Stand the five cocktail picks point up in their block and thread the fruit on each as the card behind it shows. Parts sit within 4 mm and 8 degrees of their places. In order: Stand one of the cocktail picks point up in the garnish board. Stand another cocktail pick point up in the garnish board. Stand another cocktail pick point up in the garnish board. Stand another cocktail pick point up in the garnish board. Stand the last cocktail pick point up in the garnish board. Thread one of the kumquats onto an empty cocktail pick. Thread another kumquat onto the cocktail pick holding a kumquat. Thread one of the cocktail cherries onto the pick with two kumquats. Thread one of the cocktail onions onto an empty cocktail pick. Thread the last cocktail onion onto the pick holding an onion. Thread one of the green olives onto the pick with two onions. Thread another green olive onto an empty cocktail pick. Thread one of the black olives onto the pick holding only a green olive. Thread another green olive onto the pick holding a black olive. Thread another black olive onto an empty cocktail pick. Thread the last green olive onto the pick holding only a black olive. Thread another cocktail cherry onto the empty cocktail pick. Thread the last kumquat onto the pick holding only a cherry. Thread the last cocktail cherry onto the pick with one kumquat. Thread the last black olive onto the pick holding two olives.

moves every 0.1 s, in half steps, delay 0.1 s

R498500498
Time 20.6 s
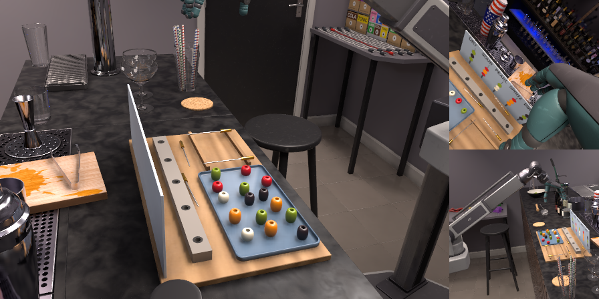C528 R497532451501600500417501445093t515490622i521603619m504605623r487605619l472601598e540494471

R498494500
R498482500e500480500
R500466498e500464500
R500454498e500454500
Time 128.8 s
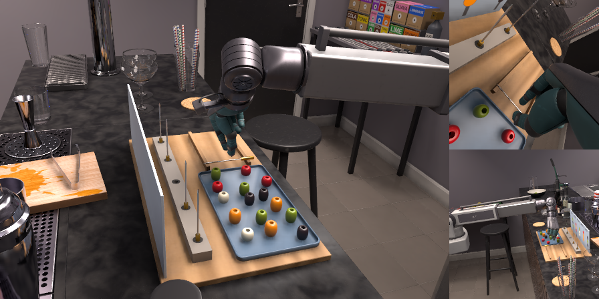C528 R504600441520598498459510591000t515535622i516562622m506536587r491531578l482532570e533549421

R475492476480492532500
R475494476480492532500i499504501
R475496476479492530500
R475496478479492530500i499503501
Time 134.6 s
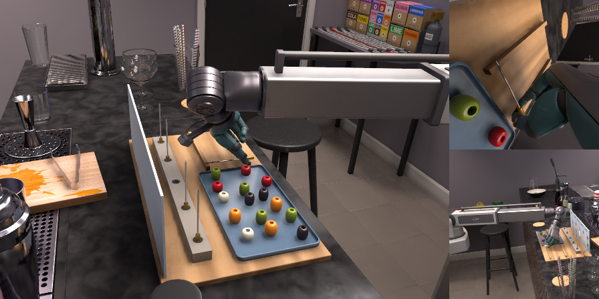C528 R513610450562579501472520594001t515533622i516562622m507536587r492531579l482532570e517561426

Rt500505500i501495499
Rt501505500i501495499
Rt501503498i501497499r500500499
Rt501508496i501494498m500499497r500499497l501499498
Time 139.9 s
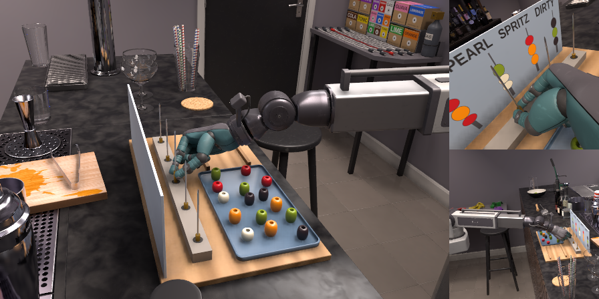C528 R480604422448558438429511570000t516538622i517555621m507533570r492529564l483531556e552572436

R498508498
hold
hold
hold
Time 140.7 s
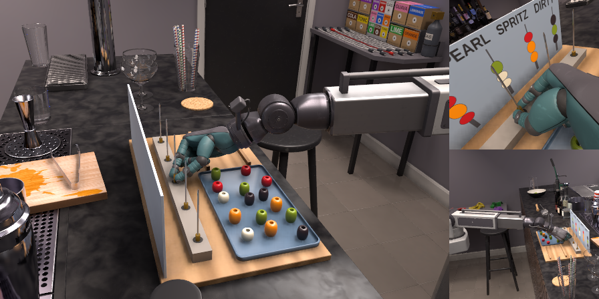C528 R480606422448558438429511570000t515537622i517556621m507533570r492529564l483531556e552574436

Rt500500499i500501500r500500499l501500500
Rt501499499i500501500l501500500
Rt500495500i499505501m500500501r500500501l500500501
Ri499507501m500501508r500501507l500499505
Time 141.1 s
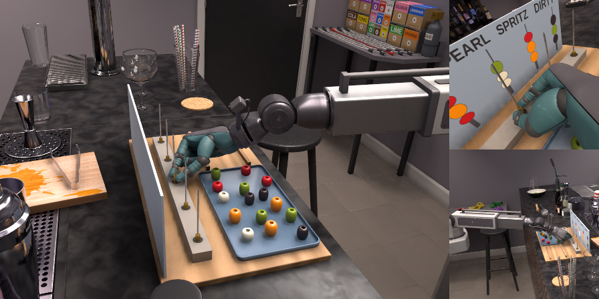C528 R480606422448558438429511570000t515535622i517557621m507533570r492529564l483531556e552574436

Ri499505501m500502509r500501506l500500509
Rt499500500m500502509l500501510
Rt500501500m500502508r499502507
Rm500502507r499501507
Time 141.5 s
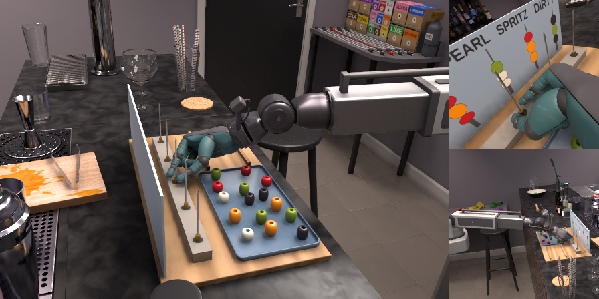C528 R480606422448558438429511570003t515531622i516563622m507534579r492530571l482531564e552574436

Rm500501506r499500504l500501502
Rm500501503r500501502l500501502
Rl500501503
Rr500501501l500500502
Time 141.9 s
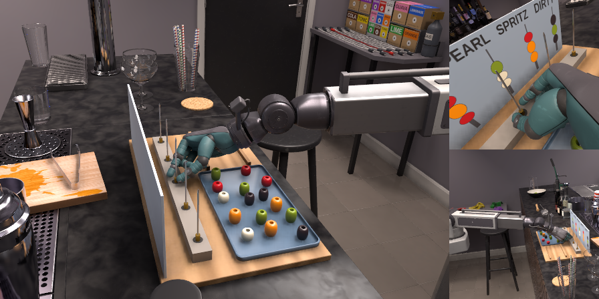C528 R480606422448558438429511570002t515532622i516563622m507536586r491531577l482532568e552574436

hold
Rl500500501
hold
R505498503
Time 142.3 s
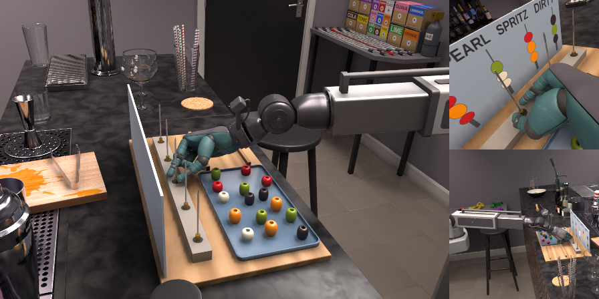C528 R480606422448558438429511570002t515532622i516563622m507536586r491532578l482532570e552574436

R518490517
R528478529
R535468532
R534460530
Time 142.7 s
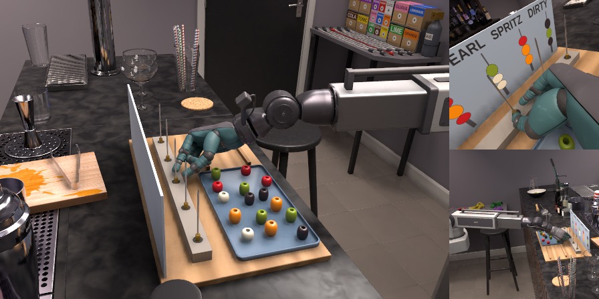C528 R484603426448558438429511570002t515532622i516563622m507536586r491532578l482532570e557570440

R534458526
R528462517
R516480507
hold
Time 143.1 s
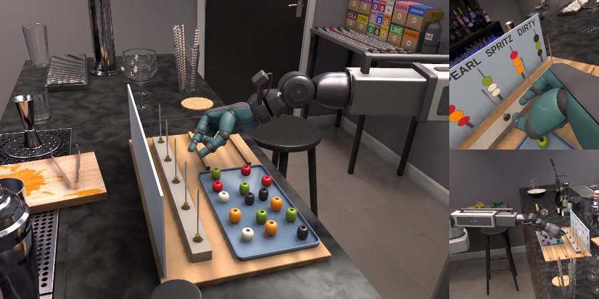C528 R490595431448558438429511570002t515532622i516563622m507536586r491532578l482532570e563565443

R498500498
hold
Ri500501500
Rt500494502i500508501m499503507
Rt499480503i502523501m498516523
Rt500469502i505532499m499545535
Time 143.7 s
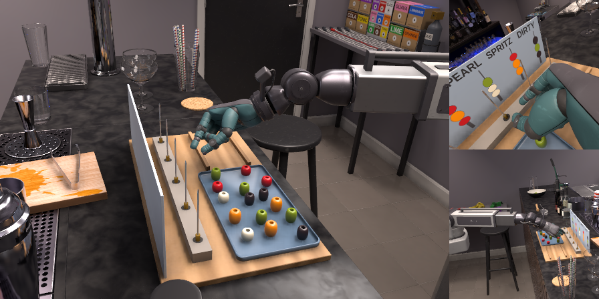C528 R491594431448558438429511570004t515531622i516565623m506537588r491532578l482532570e563564444

Rt500467499i505530497m500555529
Rt501475497i506520496m502547514
Ri504510497m501529501
Rm501516499
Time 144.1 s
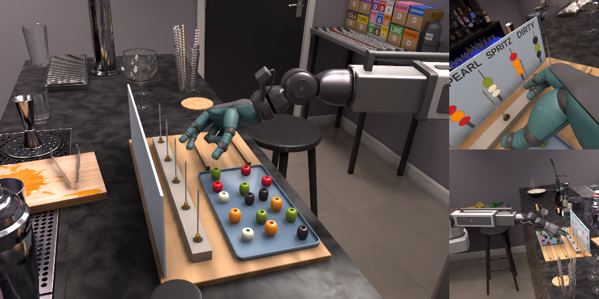C528 R491594431448558438429511570083t515496624i521599620m506590624r491532578l482532570e563564444

hold
R499500496t500502500i500497501m500496500
R504500489504502497500t500506500i500494502m500490500
R509500482507502495500t500509500i500491503m500488500
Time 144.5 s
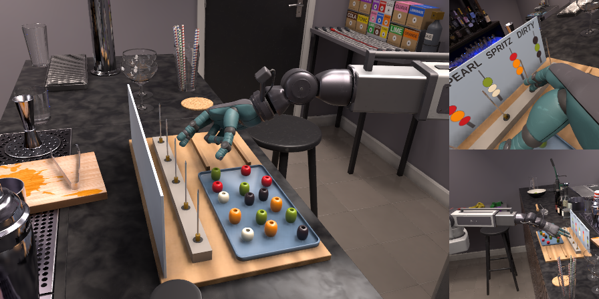C528 R491594431448559438429511570093t515492622i524602620m506601623r491532578l482532570e564564443

R511500473509502492500t500510500i500490503m500489500
R512500469510502490500t499511500i500490502m500490500
R514500467512502489500t499511500i500489501m500489500
R514500465512502489500t500510500i500489501m500489500
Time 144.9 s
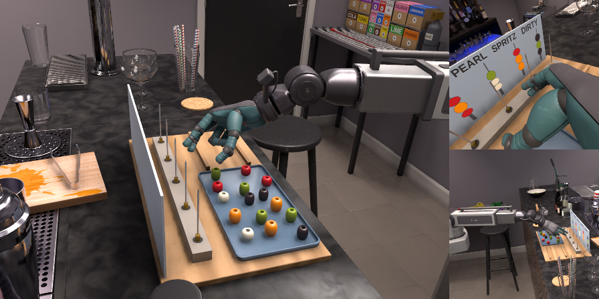C528 R493594427450565442431510571073t515502622i524591622m506589623r491532578l482532570e564561438

R514500465512502489500t500508500i500489500m500489500
R515500462512502489500t500507500i500489500m500489500
R515500462512502489500t500506500i500491500
R515500462512502489500t500507500i500495500m500495500
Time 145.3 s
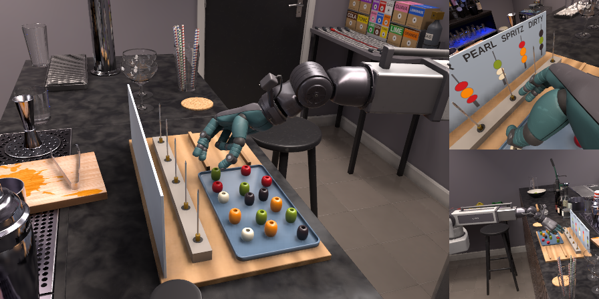C528 R497595418455574451433508574045t515514622i524576623m506574623r491532578l482532570e566557426

R516500464512502489500t500507500i500494500m500496500
R514500465512502489500t500508500
R513500463512502489500t500497500i500497500m500499500
R513500463512502489500t500504499i500496499m500496499r500499498l501500500
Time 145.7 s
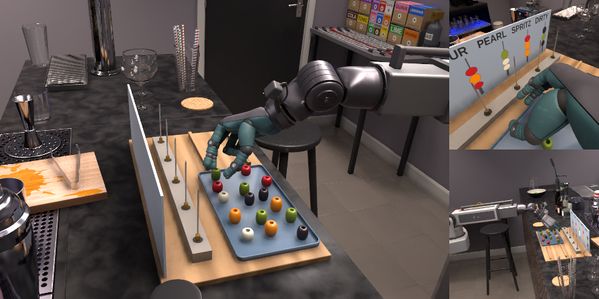C528 R501595412459581457435507575033t515522622i524570623m506569623r491532578l482532570e566555419

R516502464512502489500t500502500i500499500m500499500r500499500l501500501
R516502464512502489500t500503500
R514502465512502489500t500506499i500498500m500498500r500500498l501500500
R512502465512502489500t500503500i500501500m500501500r500500499l500500501
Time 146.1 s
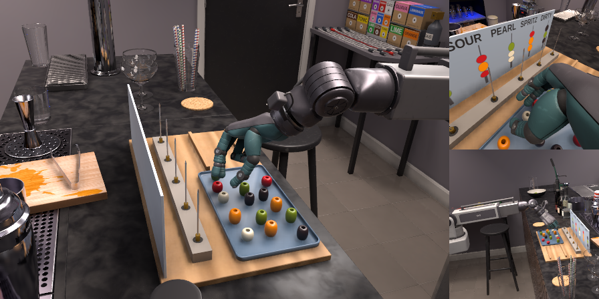C528 R505595404465588467437504577029t515524622i524568623m506568623r491531579l482532570e566553407

R512506467512502489500
R511510471512502488500
R509514474512502488500
R506518480512502489500
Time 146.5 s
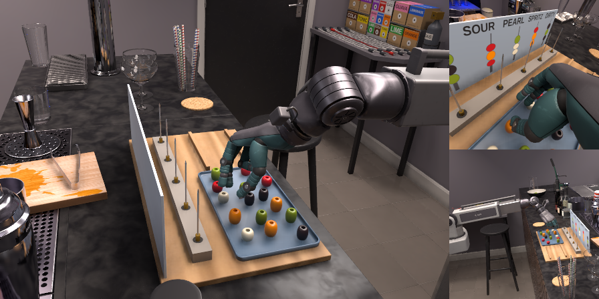C528 R508597398472593476438502579027t515527622i524568623m506568623r491531578l482532570e565552398

R502522487509502492500
R499520494507502495500
hold
hold
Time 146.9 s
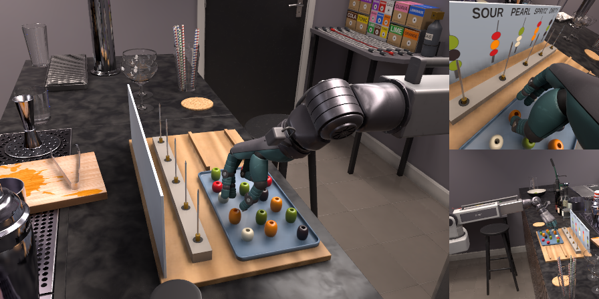C528 R509601396477596482439500580027t515527622i524568623m506568623r491531578l482532570e563554394

hold
R498516500
R498532502
R498538502
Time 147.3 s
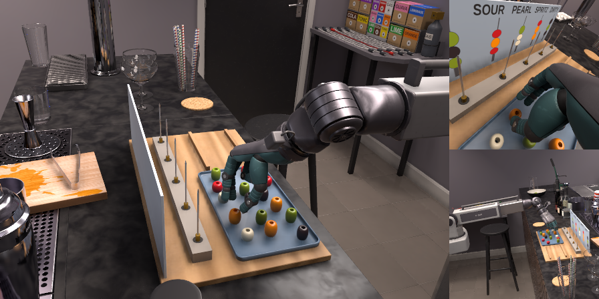C528 R509602396477596482439500580027t515527622i524568623m506568623r491531578l482532570e563556394

R498534500
R498520498
hold
R500500500
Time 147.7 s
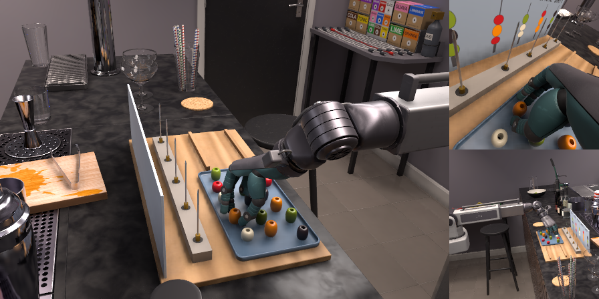C528 R508609396477596482439500579027t515527622i524568623m506568623r491531578l482532570e563561394

hold
Rt500502500i500498500m500498500
Rt500505500i500495500m500495500
Rt500505500i500495500
Rt500505500i500494499m500495500
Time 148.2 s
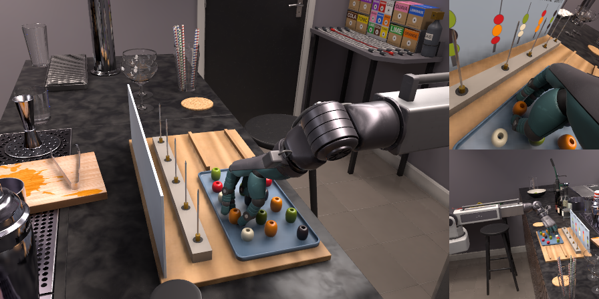C528 R509609396477596482439500580019t515530622i524565623m506564623r491531578l482532570e563561394

Rt500505500i500494499m500495500
Rt500500499i500499500m500495500
Rt500502499m500499500
Rt501507498i499498500m500498499r500500498l501500499
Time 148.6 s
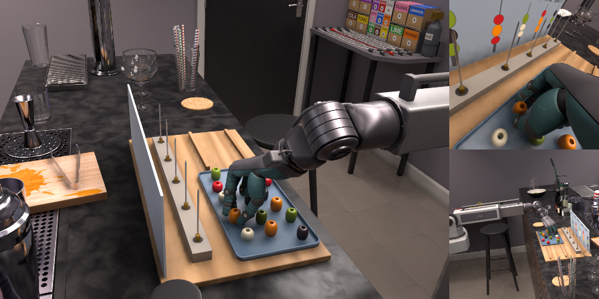C528 R509609396477596482439500580017t515530622i524563623m506561623r491531578l482532570e563561394

R498496502t501509497r500499496l502499497
R494472509t500507499l502499496
R488448521m500497499r500499496
R472440544i500497499r500499496l501500497
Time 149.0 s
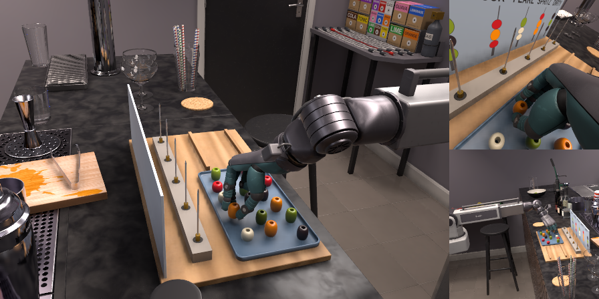C528 R508605397477596482439500580015t515532622i524563623m506562623r491530575l483531567e563559394

R458448567t501506498r500499496
R448454581m500496498r500499496l501500498
R447458586r500499496l501500498
R449458585l501500498
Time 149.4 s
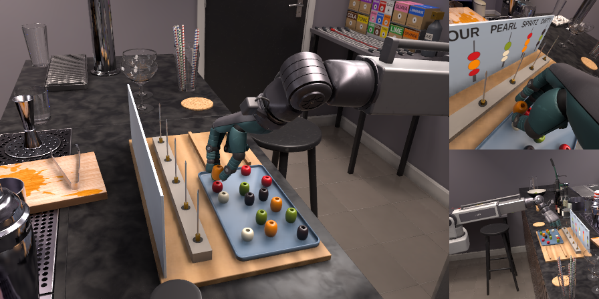C528 R498593414477596482439500579015t515532622i524563623m506561623r492529571l483530563e553547409

R449458585t500507498r500500497
R447458586i499497500r500500497l501501499
R447458586r500500497
R445458582r500500497l501500499
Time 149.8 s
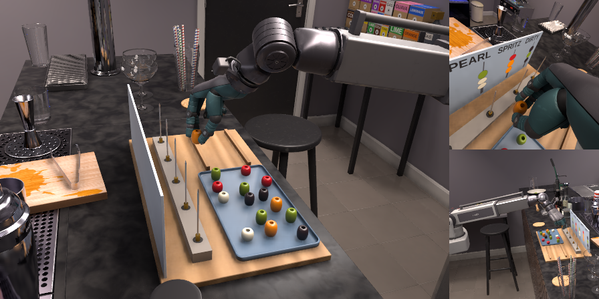C528 R488585430477596482439501579015t515532622i524563623m506561623r492529569l483531561e545542421

R445466572
R440480546t501508497r500500497
R440494518i499496499
R460500502l501500500
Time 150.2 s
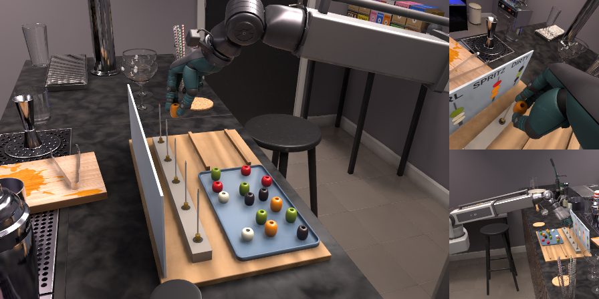C528 R476579443477596482439501579014t515533622i524563623m506561623r492529568l483531560e533535433

Rm500496498r499500497
R500500498
hold
hold
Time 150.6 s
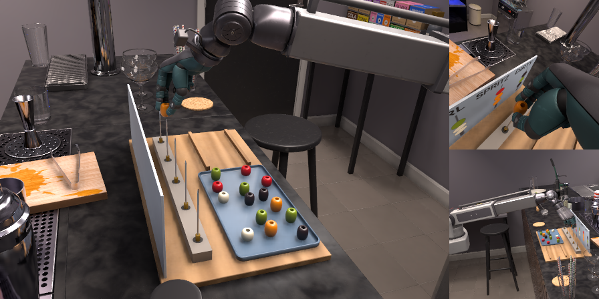C528 R473579443477596482439500579014t515533622i524562623m507561622r492529566l483530559e529535433

hold
R500500498
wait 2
R502514498
R501528496
R501542496
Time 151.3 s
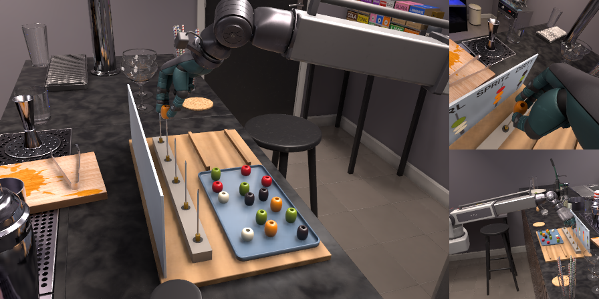C528 R473581443477596482439500579014t515533622i524562623m507561622r492529566l483530559e529536433

R500550498
R498562500
R498570500
R500568498
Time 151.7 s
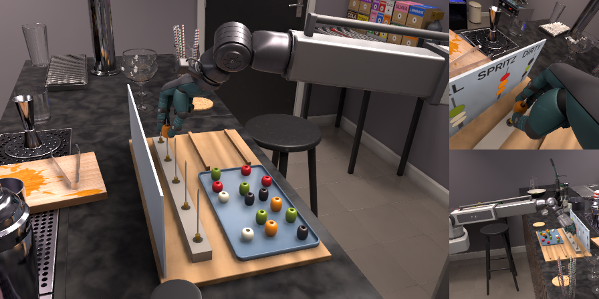C528 R473593443477596482439500579014t515533622i524562623m507561622r492529566l483530559e529546433

R500558498
R500532500
R500510500
hold
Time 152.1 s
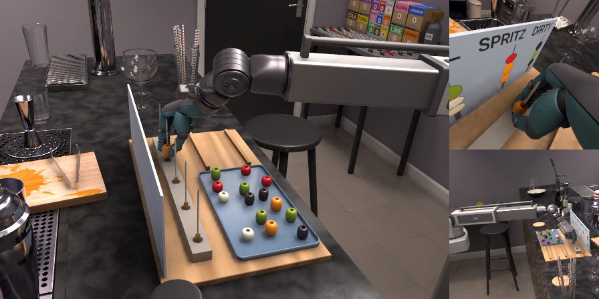C528 R473603443477596482439500579014t515533622i524562623m507561622r492529566l483530559e529556433

hold
Rt500506498i500497499m499497499l500501500
Rt500502500i500499500m500499500r500500499l500501500
Rt500499500i500501500m500501500r500500501l500500501
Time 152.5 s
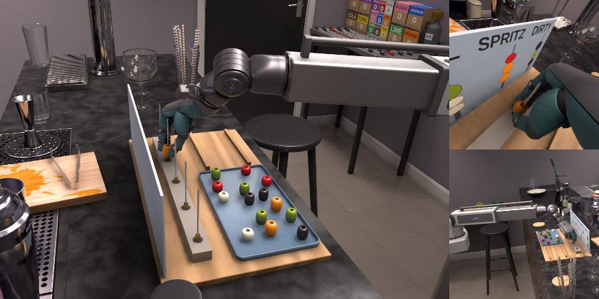C528 R473602443477596482439500580015t515532622i524563623m506562623r492529566l482531559e529556433

Rr500500501l501499501
Rt500499500i500501500m500501500
Rt500499500i500501500m500501500r500500499
Rt500497500i500503500m500503500r500500499
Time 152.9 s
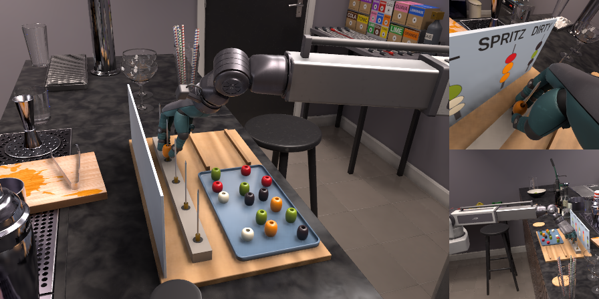C528 R473602443477596482439500580018t515531622i524564623m506563623r492529567l483530559e529556433

Rt500496500i500504500m500504500
Rm500504500r500500502l500500502
Rm500503500r499501506l500500504
Rr499501506l500501507
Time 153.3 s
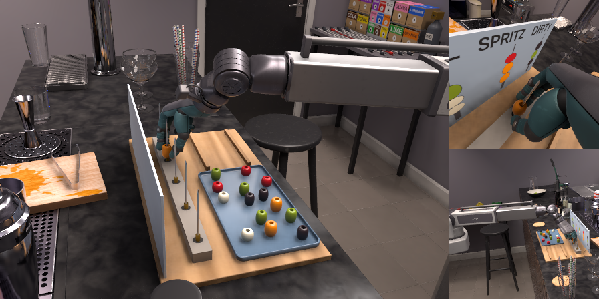C528 R473603443477596482439500579026t515527622i524568623m506567623r492529569l482530561e529556433

Rr499502506
Rr500502504
Rr500501503l500501502
Rr500501503l500501502
R500496500l500501504
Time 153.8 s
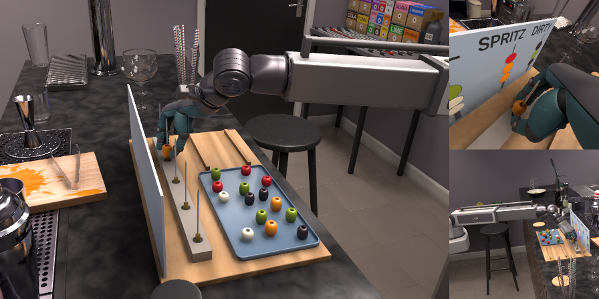C528 R473602443477596482439500579026t515527622i524568623m506568623r491531576l482531567e529556433

R509478506l500501504
R520460510
R542462508500494500500
R563478498502486498500
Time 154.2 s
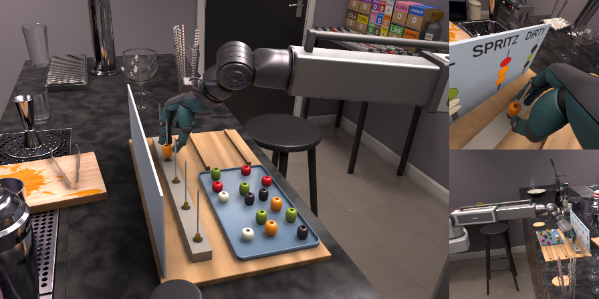C528 R476597444477596482439500579026t515527622i524568623m506568623r491532579l482532570e534550435

R574492473504476497500
R577498446506468497500
R579500432507462497500
R578500428507462497500
